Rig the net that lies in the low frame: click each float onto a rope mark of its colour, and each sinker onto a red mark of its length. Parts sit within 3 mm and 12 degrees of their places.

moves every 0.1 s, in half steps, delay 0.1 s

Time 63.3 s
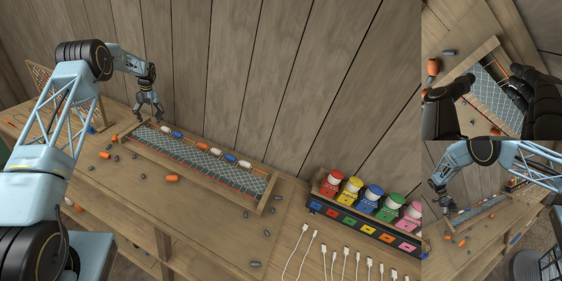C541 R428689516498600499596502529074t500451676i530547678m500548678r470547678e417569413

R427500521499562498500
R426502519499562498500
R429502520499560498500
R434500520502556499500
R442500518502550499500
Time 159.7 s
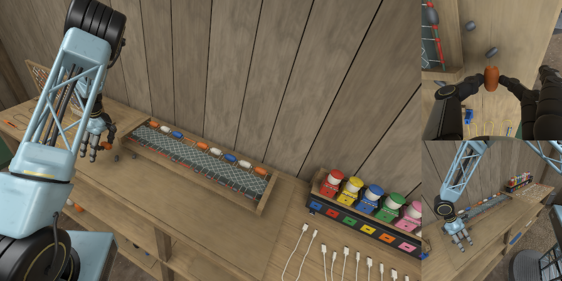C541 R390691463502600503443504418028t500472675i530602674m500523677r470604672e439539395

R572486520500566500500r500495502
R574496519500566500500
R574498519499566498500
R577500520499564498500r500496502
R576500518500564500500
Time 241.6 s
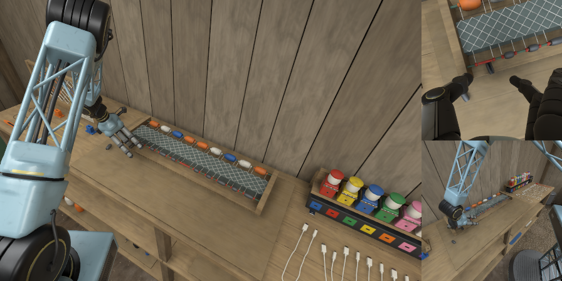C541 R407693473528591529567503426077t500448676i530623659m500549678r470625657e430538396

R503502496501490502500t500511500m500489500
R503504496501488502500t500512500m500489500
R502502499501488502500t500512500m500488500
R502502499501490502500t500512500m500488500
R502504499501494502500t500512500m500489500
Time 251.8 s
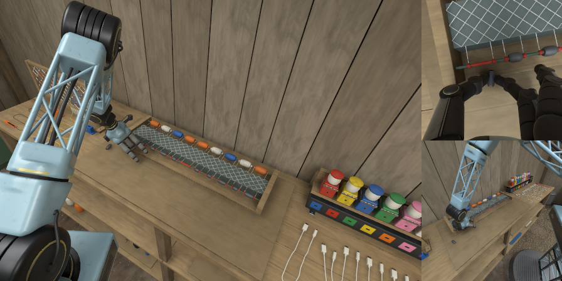C541 R411705474524593528572502431010t500481675i530597676m500514676r470597676e433546401

R490496460494518506500t500503499m500496499
R492498461492520507500i500503499r500503499
R495500462492522507500t500497501i500509495m500505502r500509495
R496500463492522507500t500500502i500524483m500504503r500524483
R495500462493522508500t500499501i500521485m500501501r500521485
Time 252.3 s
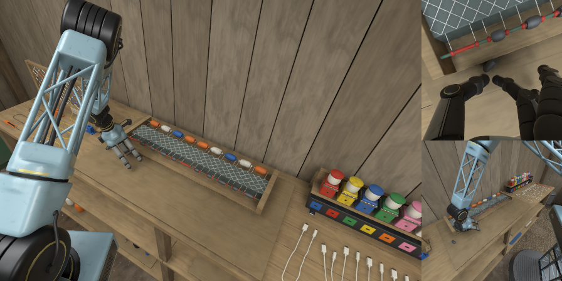C541 R408705463522596517557501418009t500482675i530609669m500514677r470609669e435543399

R496502463491522509500t500498501i500516488m500502501r500516488
R499506464491522509500t500501500m500501500
R497510470493522508500t500503499i500501500m500496499r500501500
R497508481496514505500t500500501i500500499m500500501r500501500
Rt500501500m500499500
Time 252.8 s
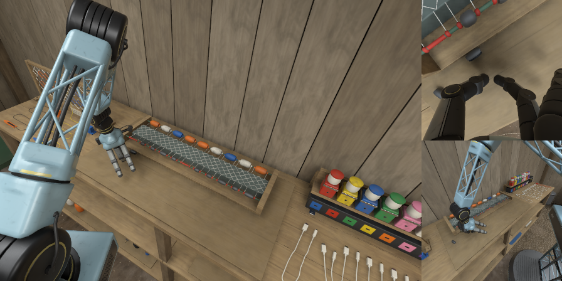C541 R407706455518598509541500409007t500483675i530625657m500513677r470625657e438543398

Rt500500501i500502498m500502501
R500500500500500500500t500499500m500502500
R500494500501506502500t500496500m500506500
R500488500502516504500t500492500m500509500
R500486500505534509500t500490500m500511500
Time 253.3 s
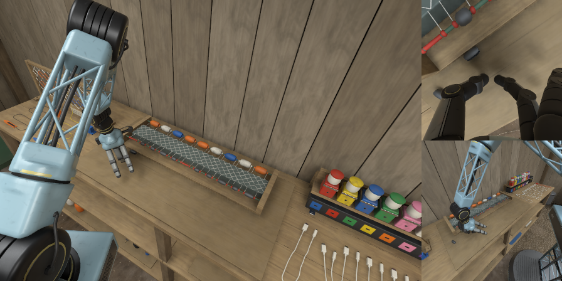C541 R407705455517598508536501407015t500480676i530623659m500518678r470625657e439542398

R500490500507552512500t500488500m500511500
R499494503509564516500t500488500m500512500
R500498504507572517500t500488500m500512500
R499500503505572518500t500488500m500512500
R501502502504566516500t500488500m500512500
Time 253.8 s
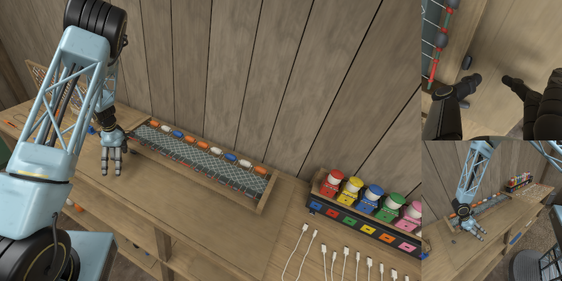C541 R407704455508599506479508403049t500463676i530623658m500536678r470625657e439540396

R501504502502550512500t500487500m500511500
R498508501502534508500t500487500m500511500
R500510500500518504500t500487500m500512500
R500508500t500488500m500512500
R502502499500502500500t500488500m500512500
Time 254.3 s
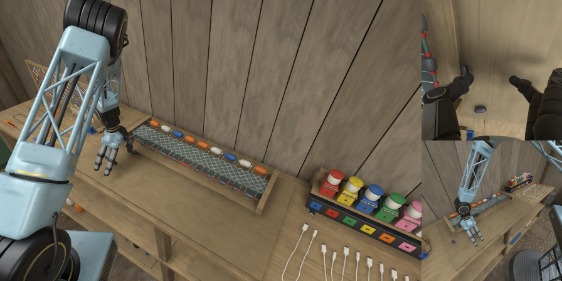C541 R407705456503600506452507413084t500446676i530623658m500553678r470625657e439540396

Rt500488500m500512500
Rt500487500m500512500
R500500500t500488500m500510500
hold
hold
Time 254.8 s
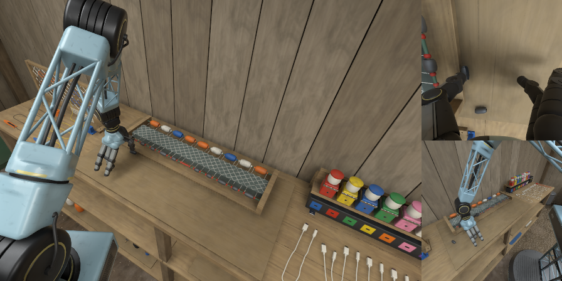C541 R407706455503600506451507413117t500429676i530623658m500569678r470625657e439540396

hold
R497500499
hold
hold
hold
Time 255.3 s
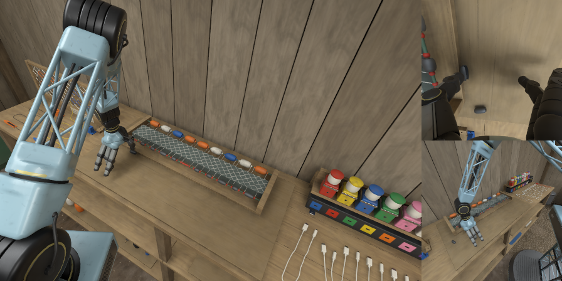C541 R407706455503600506451507413119t500427676i530623658m500570678r470625657e439540396

R502510499
R500516500
R499516498
R499508498
R499506498
R499506498
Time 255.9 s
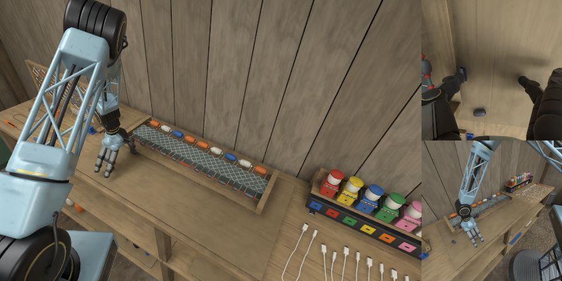C541 R407708455503600507451507413120t500427676i530623658m500570678r470625657e438542397

R498504496t500501500
R496504493
R495504491t500502500
R495502491t500503500
R495502491
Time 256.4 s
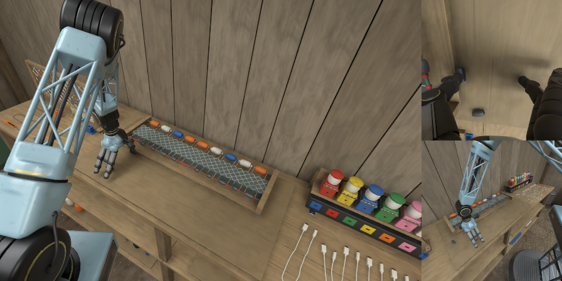C541 R406708454504600507451508413121t500425676i530623658m500570678r470625657e436541397

R495504491t500503500
R495502491
R494502489
R495504491
R495504491t500503501
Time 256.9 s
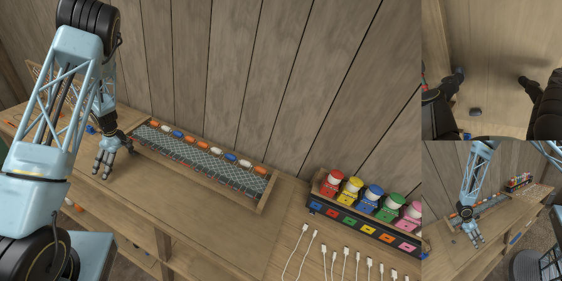C541 R405708452504600507451508413120t500427675i530623658m500570678r470625657e435540397

R495506491
R495506491
hold
hold
R498504496t500505502
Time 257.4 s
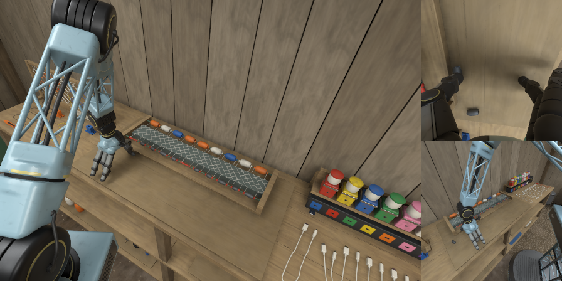C541 R404708450504600508451509413121t500426675i530623658m500570678r470625657e433539396

hold
R499502498
R499502498
hold
R499500498t500502500
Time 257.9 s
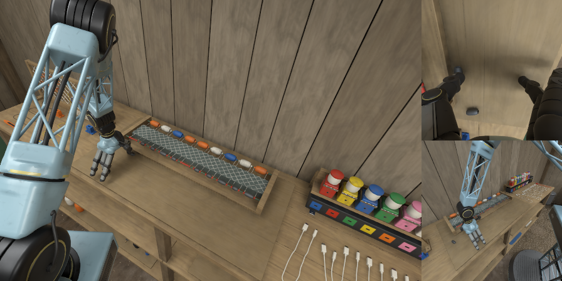C541 R404708450504600508451509413118t500429677i530623658m500570678r470625657e433539396

R499498498
R501492497t500500499
R501482497t500498499
R499474498t500497499
R501468502
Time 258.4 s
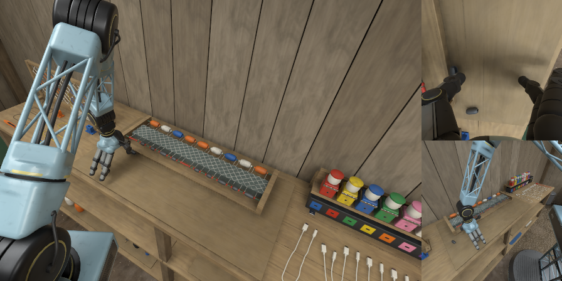C541 R404706449504600506451507413117t500430676i530623658m500570678r470625657e434538395

R504464507
R516470525498500501500
R526478547496500502500
R537490560
R535498561496500502500
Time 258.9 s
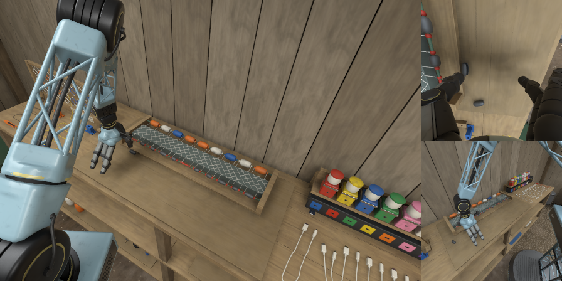C541 R407698456503600505451506413119t500428676i530623658m500570678r470625656e443537393

R530500552
R526500543498500501500
R515500528
R507500512
R501500502
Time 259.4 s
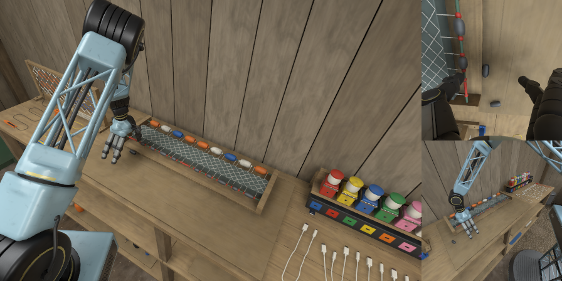C541 R413698467502600503451503413119t500428676i530623658m500570678r470625656e449543396

hold
hold
R498486496
R493474490
R476472468502502499500
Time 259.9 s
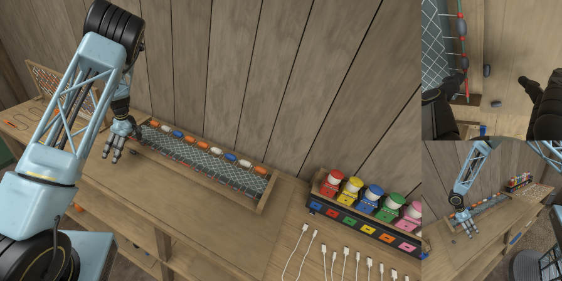C541 R413696467502600503451504413119t500428676i530623658m500570678r470625657e448541394

R462486446504504498500
R460522447505504497500
R473556462
R488564482
R497544495
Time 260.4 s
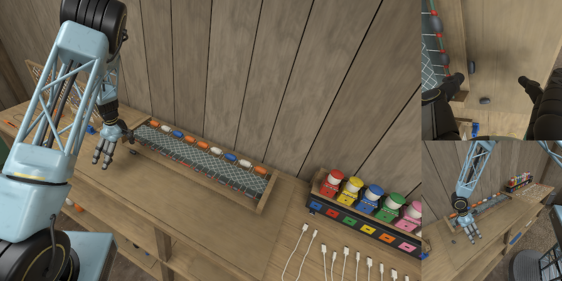C541 R406701457504600506449507414119t500428676i530623658m500570678r470625656e439539395

R501520497
R499510498
R500512500
R500516500
R500514500
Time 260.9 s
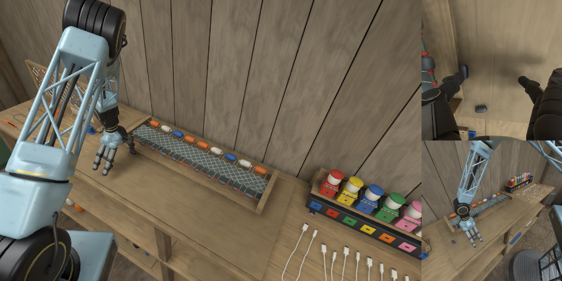C541 R406707456504600506449507414119t500428676i530623658m500570678r470625656e438542397

R500510500
hold
R499504498
R498504496
R497504495
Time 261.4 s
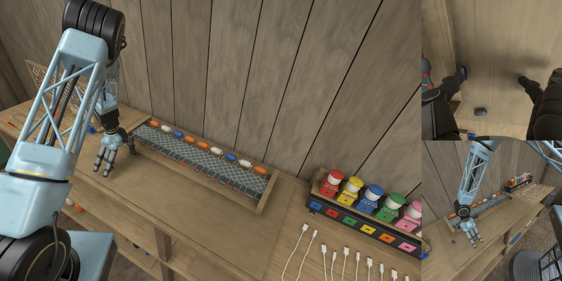C541 R405708456504600506449507414120t500427675i530623658m500570678r470625656e436542398

R495504491t500500501
R495502491t500501501
R495502491
R495504491t500503501
R495504491t500504501
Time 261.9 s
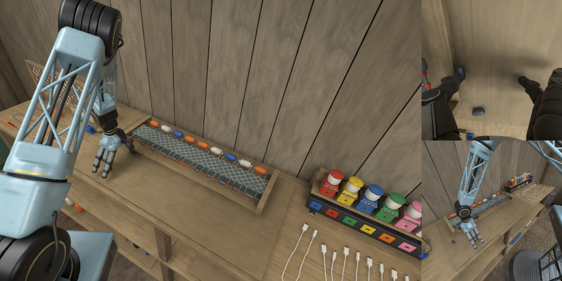C541 R404708454504600507449508414122t500425676i530623658m500570678r470625656e435541397

R496504493
Rt500504501
hold
hold
Rt500504501
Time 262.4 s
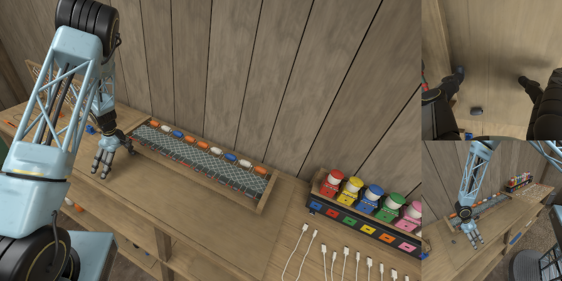C541 R404708453504600507450508414120t500426676i530623658m500570678r470625656e434541397

R501502497
hold
Rt500504500
R499502498
Ri500502498
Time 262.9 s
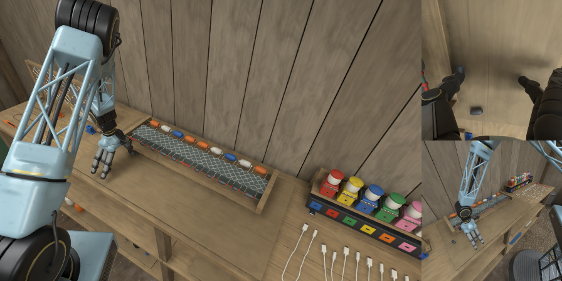C541 R404708453504600507450508414119t500428676i530623658m500570678r470625656e434540397

Rt500502500
hold
R501500497t500501500
R501498497
R499496498
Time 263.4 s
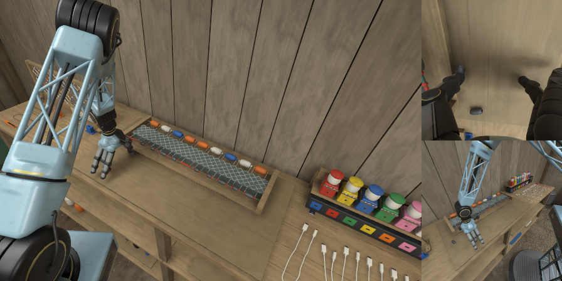C541 R404708453504600507450508414118t500429676i530623659m500570678r470625656e435540397

R500494500t500499500
R502492508500504500500t500498500
R507494517500508500500
R507498521500510500500
R507502521500510500500
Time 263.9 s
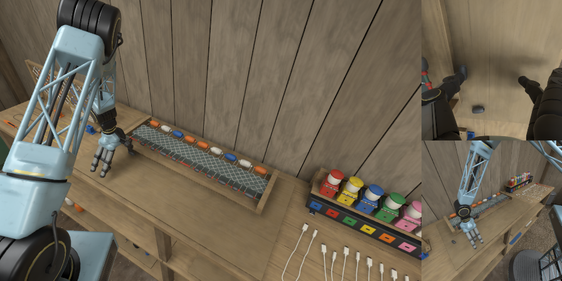C541 R404706455504600506446507416119t500428676i530623659m500570678r470625656e436541397

R505504513
R501504506
hold
hold
hold
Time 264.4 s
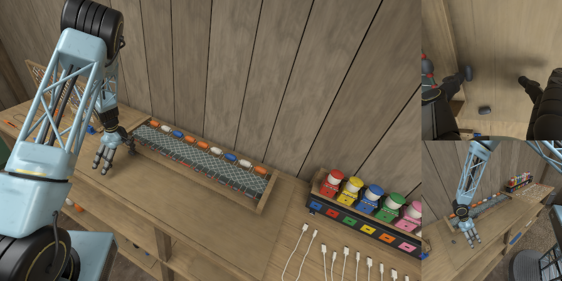C541 R405707457504600506444507418119t500428676i530623659m500570678r470625656e436542398

R498502496500498500500
R497504495
R497506495500498500500
R498506496
R498504496
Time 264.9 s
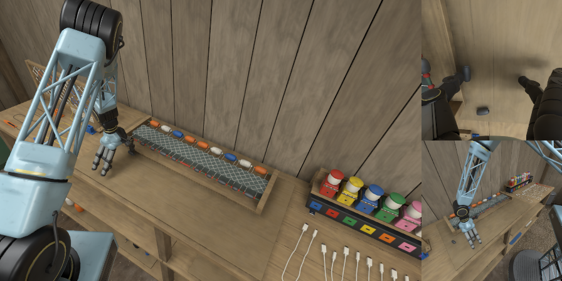C541 R404708457504600506445507417119t500428676i530623659m500570678r470625656e435542398

R499504498
R499504498
R499504498
R497502495
R493502492
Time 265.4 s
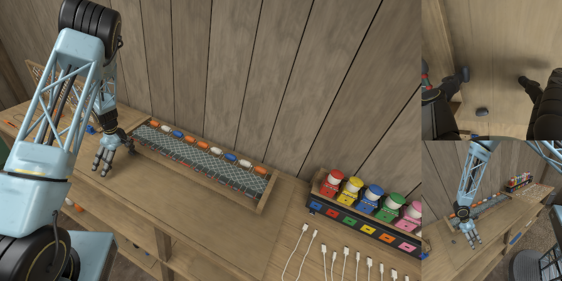C541 R404709456504600506445508417120t500426676i530623659m500570678r470625656e434542398

R493502490
R494500489
R494500489t500502501
R494502489t500503501
R495502491
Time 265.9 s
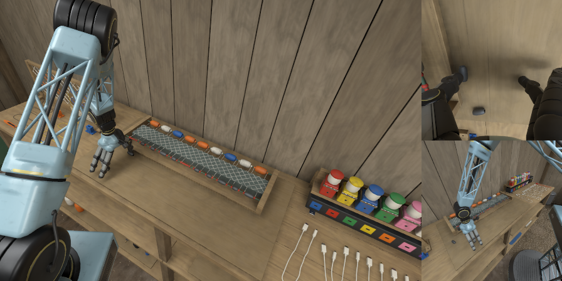C541 R402708454504600507445508417122t500425676i530623659m500570678r470625656e432541397

R494502489t500504501
R493504490t500504501
R493504492
hold
hold
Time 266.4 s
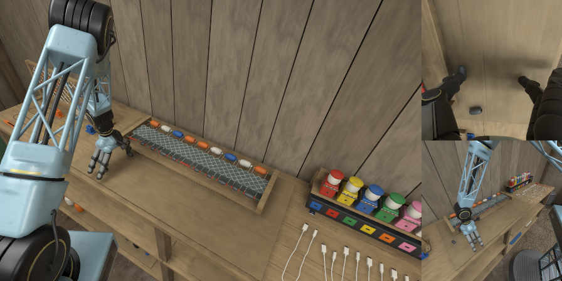C541 R401708452505600507445508417119t500428676i530623659m500570678r470625656e431540397

R499502498
R499500498
Rt500501500
R499500498
R499498498
R499496498
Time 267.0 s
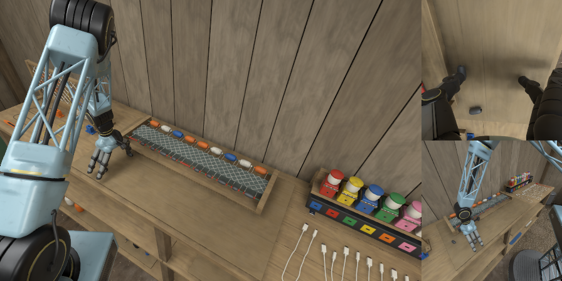C541 R401708452504600506445508417119t500428676i530623659m500570678r470625656e431540397

R502494499
R502492499t500499500
R500484500
R500474500
R500466500
